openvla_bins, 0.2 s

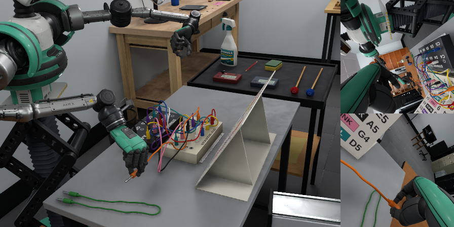R -102 167 1041, -5 96 28, 86 18 -48, 1, tips 15 35 124, 16 58 125, 7 45 63, -10 43 56, -21 42 51. L 58 -248 1506, 27 77 -58, 96 -17 21, 8, tips 15 -30 124, 15 -63 125, 6 -43 74, -10 -40 66, -22 -39 59. Base. Camera 1550, -7 -89 -46

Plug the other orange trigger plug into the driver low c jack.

120 132 154 129 141 135 0 128 128 128 128 127 127 128 128 128 128 128 128 128 128 128 128 128 128 128 128 128 23 128 128 128 128 128 128 128 128 128 128 128 128 128 128 128 128 128 128
